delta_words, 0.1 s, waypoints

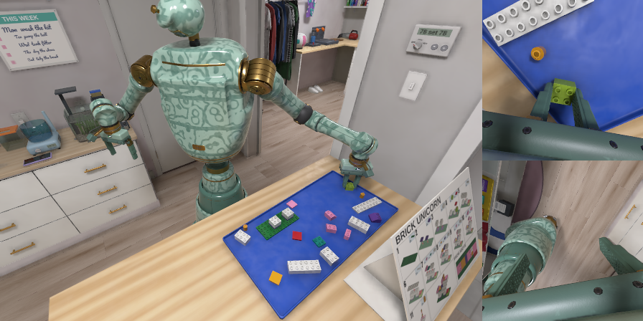R -538 538 796, 1 100 3, -95 0 32, 110. L 447 662 696, 0 100 0, -98 0 19, 30. Base. Camera 686, -2 60 80, 100 3 0

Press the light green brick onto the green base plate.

R away 1 L right 1 cw 1 close 30 B500500500
